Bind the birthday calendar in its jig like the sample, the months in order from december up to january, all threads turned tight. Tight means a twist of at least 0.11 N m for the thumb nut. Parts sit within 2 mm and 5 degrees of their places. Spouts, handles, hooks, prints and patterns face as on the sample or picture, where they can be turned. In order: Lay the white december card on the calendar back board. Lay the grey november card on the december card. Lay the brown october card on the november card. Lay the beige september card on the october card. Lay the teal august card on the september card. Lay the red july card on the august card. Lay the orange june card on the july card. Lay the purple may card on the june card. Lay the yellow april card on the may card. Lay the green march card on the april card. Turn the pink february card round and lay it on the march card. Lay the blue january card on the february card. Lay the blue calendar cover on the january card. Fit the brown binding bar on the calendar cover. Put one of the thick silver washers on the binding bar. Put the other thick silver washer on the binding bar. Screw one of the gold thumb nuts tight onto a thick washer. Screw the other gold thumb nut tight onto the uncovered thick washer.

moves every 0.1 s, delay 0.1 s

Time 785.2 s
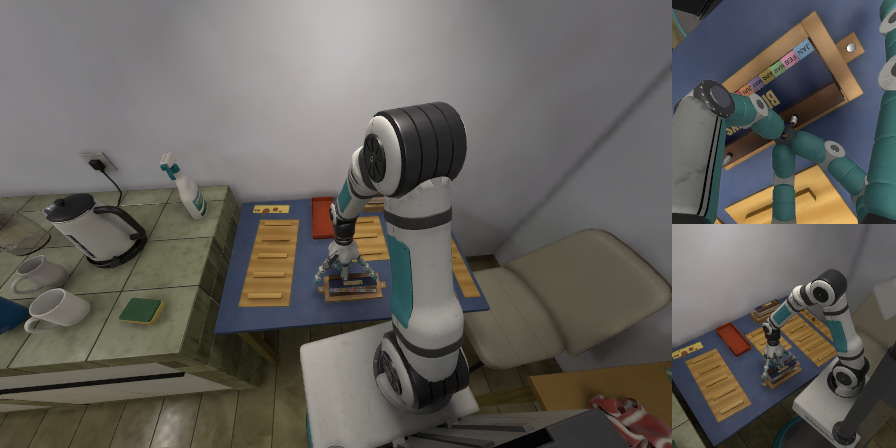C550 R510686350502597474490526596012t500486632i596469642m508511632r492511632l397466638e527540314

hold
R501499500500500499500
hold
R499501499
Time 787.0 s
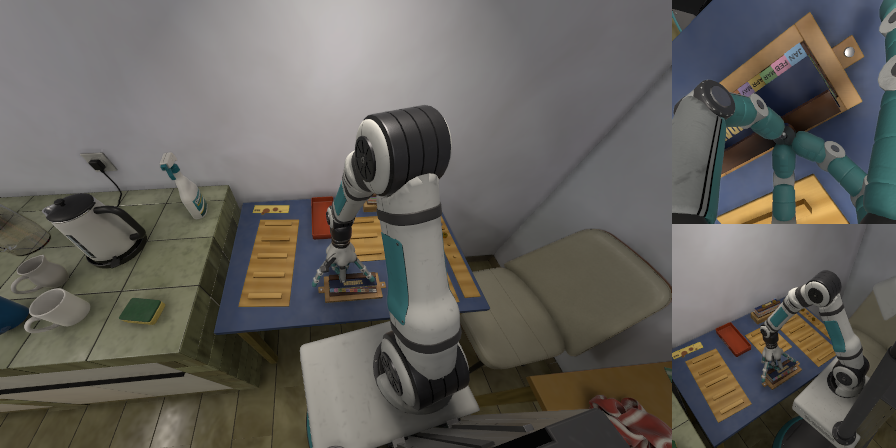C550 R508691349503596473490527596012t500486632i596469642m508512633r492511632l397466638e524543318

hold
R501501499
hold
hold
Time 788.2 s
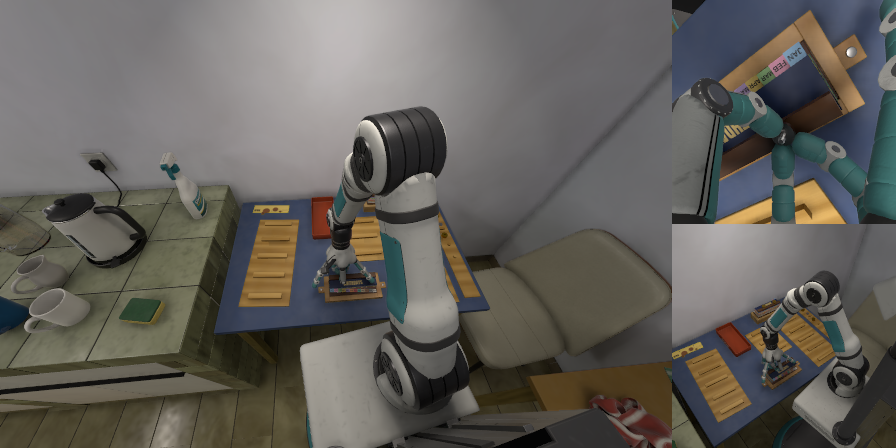C550 R508692350503596473490527596014t500484632i596469642m509512631r491511631l397466638e524544319

Rt500494500i511496492m506508501r494509501l494498495
Ri511496492m505508501r495508501l492498494
Ri508497493m504506502r496506502l493498494
Ri507498494m501502501r500501501
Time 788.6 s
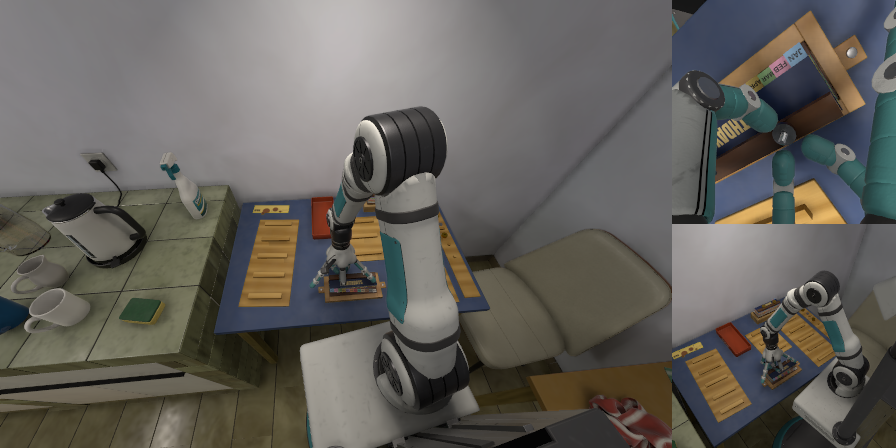C550 R508692350503596473490527596030t500478632i604466637m514519632r486519632l391464633e524544319

Ri507498494m499498500r502498500
Ri504499496m498497500l497499497
Ri503499497
hold
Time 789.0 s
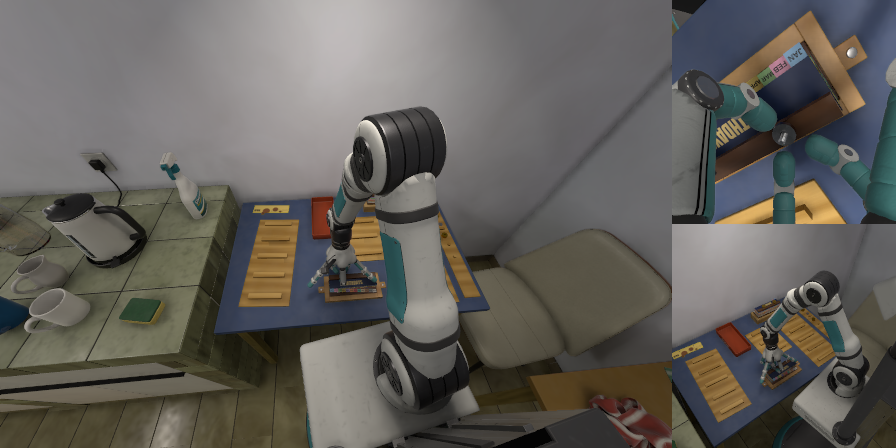C550 R508693350503596473490527596031t500477632i611464631m514520633r486519633l389464631e524544319

hold
R501498499
R501496499
R501489500
R502481500
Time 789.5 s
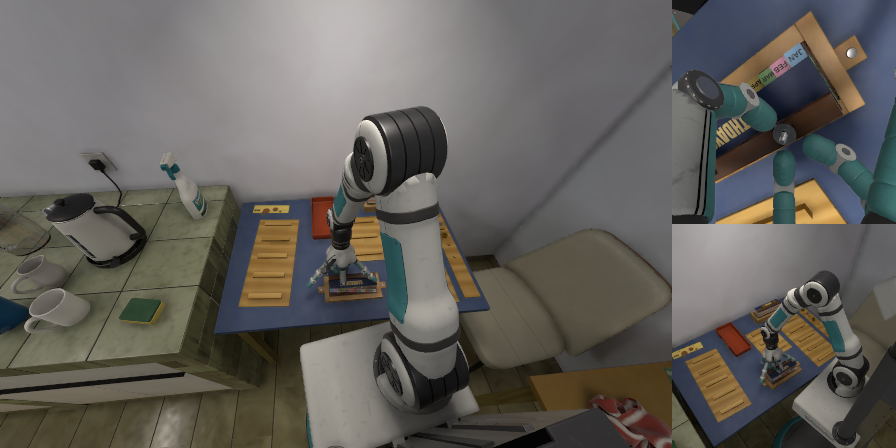C550 R508691349503596473490527596030t500477632i612463630m514518633r487519632l389464631e525542317

R505478502
R509479505500501500500
R522485513501506499500
R535493521502512498500
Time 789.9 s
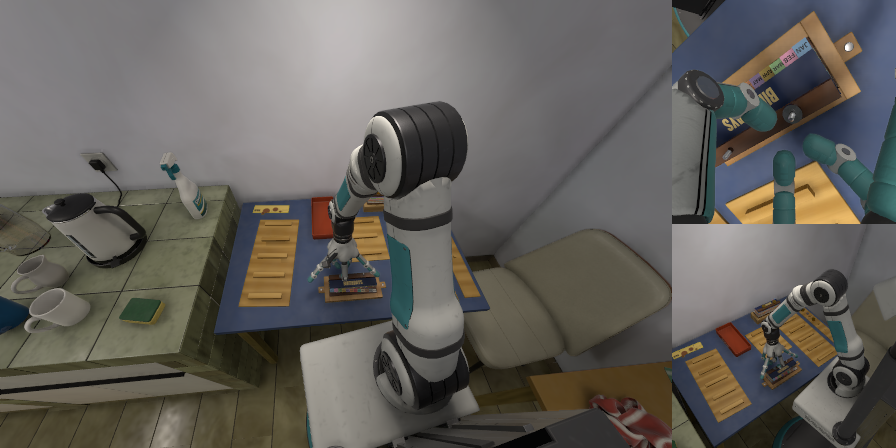C550 R510684351503596474491527596030t500477632i612463630m514518633r487519632l389464631e527539313

R544497527502515498500
R547499529502517498500
R548499529503517498500
R548500529503517497500
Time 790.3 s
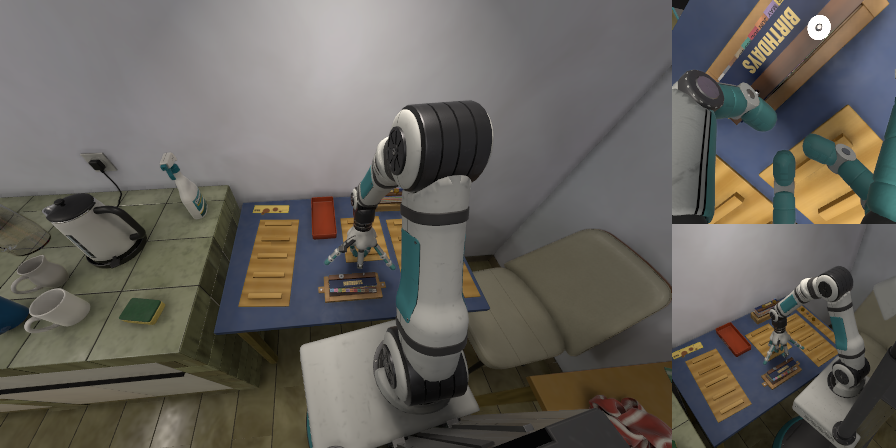C550 R527682362500597476512524596030t500477632i612463630m514518633r487519632l389464631e536540316

R548499529503517497500
R548500529503517497500
R548499529503517497500
R547499529503517497500
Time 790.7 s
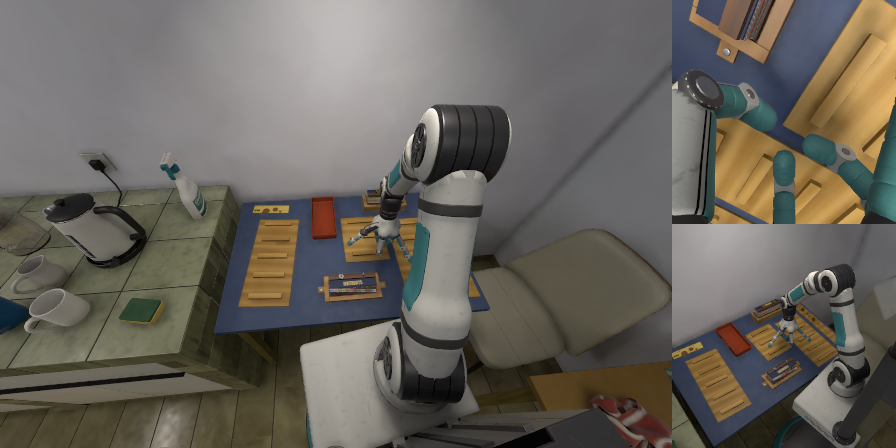C550 R547682376497598480537519591030t500477632i612463630m514518633r487519632l389464631e545543321

R547499529504517497500
R547500529503517497500
R547499529503516497500
R547499529503516498500
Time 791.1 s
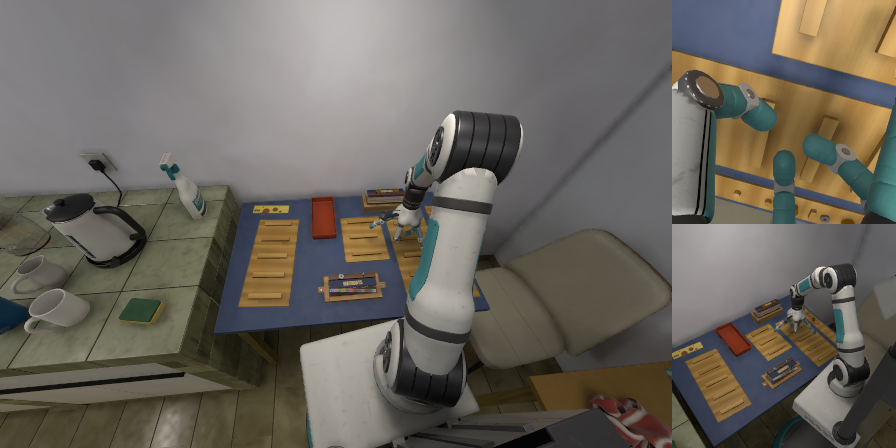C550 R570682391496599485563514577030t500477632i612463630m514518633r487519632l389464631e556550329

R547499528503517498500
R547500528503517497500
R546499529504517497500
R546499529504517497500
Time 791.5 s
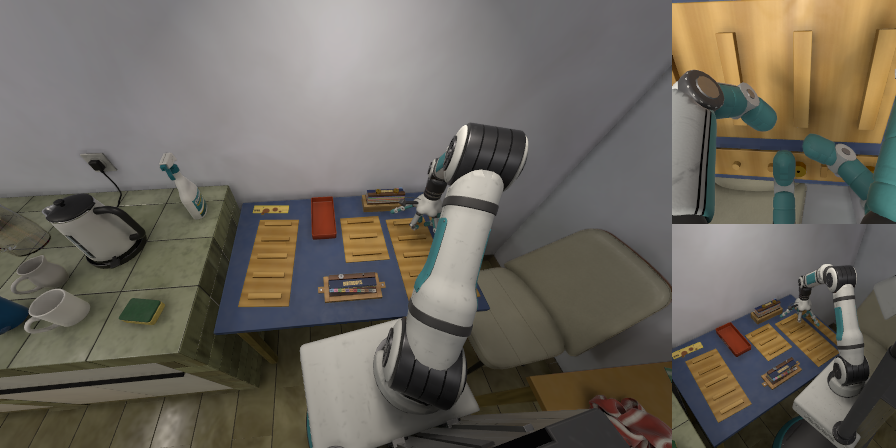C550 R590682404496599490581509559030t500477632i612463630m514518633r487519632l389464631e566559334

R547501528503517497500
R546505528503517497500
R542515526503517497500
R536524523503516497500
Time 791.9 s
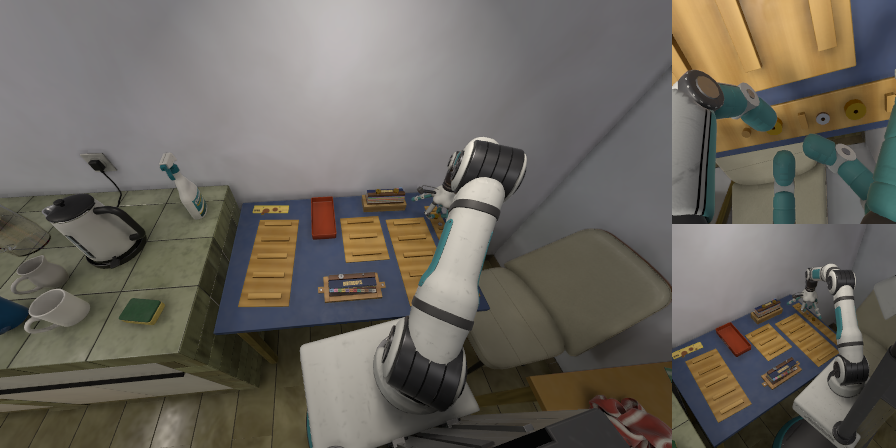C550 R608683416498600495592504539030t500477632i612463630m514518633r487519632l389464631e573569339

R524530515503514498500
R512530507503511498500
R503523502502507498500
R499514499501503499500
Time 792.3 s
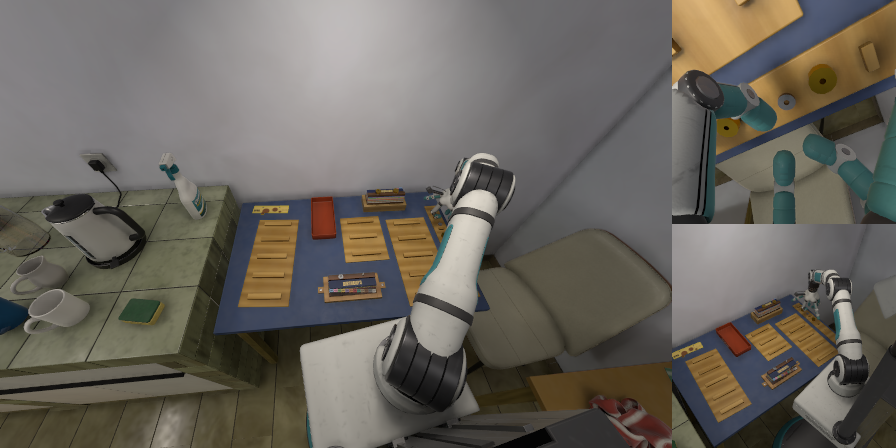C551 R619697423500600498599500517030t500477632i612463630m514518633r487519632l389464631e579585344

R499506499
R499502498501500500500
R499499499
hold
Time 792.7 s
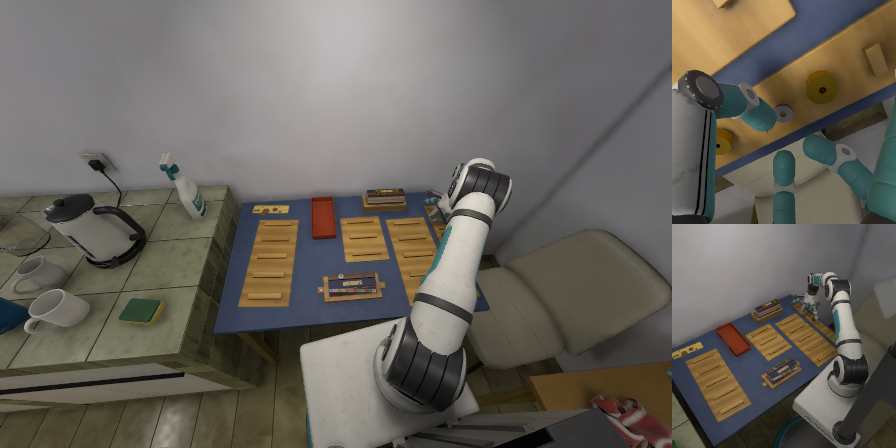C551 R620700423500600499599500516030t500477632i612463630m514518633r487519632l389464631e579586345

hold
hold
R498499498
R497498498
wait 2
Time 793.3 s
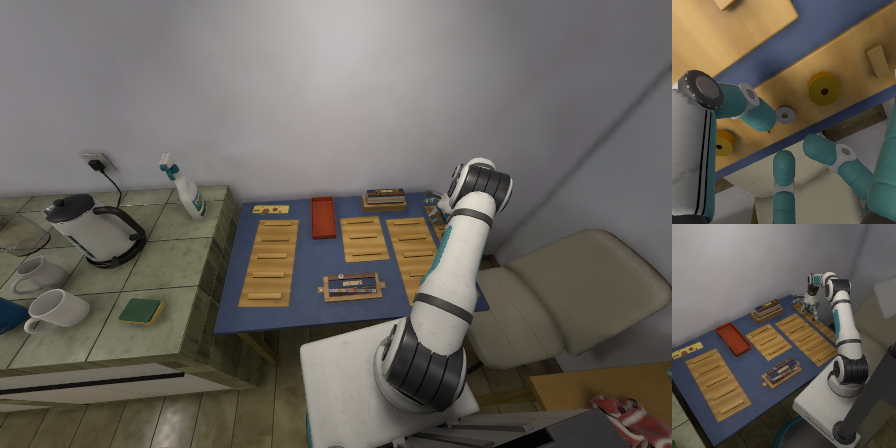C551 R619699423500600500599500516030t500477632i612463630m514518633r487519632l389464631e579585344

hold
R501505499
R503511499
R502515499
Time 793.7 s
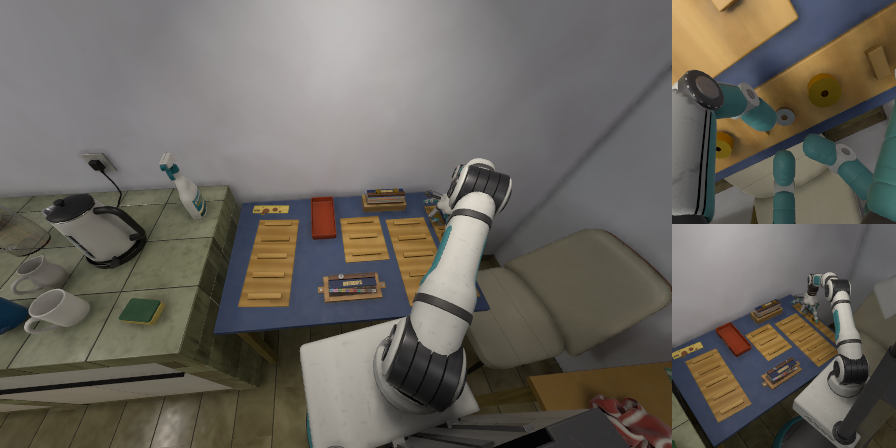C550 R619701423500600500599500516030t500477632i612463630m514518633r487519632l389464631e579586345

R501514499
R500510498
R499505498
R499502499
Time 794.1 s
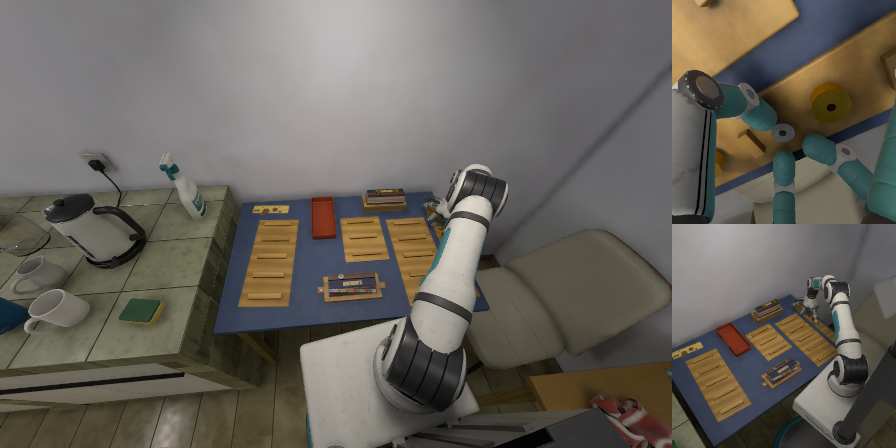C551 R620707423500600500599500516030t500477632i612463630m514518633r487519632l389464631e580590346

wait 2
Rt500501500m499499500r501499500
Rt500504500m497496500r503496500
hold
Rt500504500m497496500r503496500
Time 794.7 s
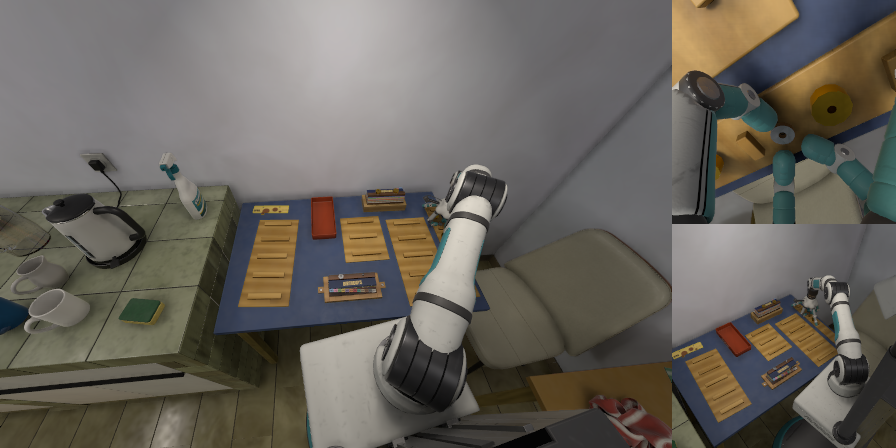C550 R620707423500600500599500516027t500479632i612463630m512517632r487518632l389464631e580591346

Rt500504500m497496500r503496500
Rt500504500m497496500r503496500
Rt500504500m497496500r503496500
Rt500504500m497496500r503496500
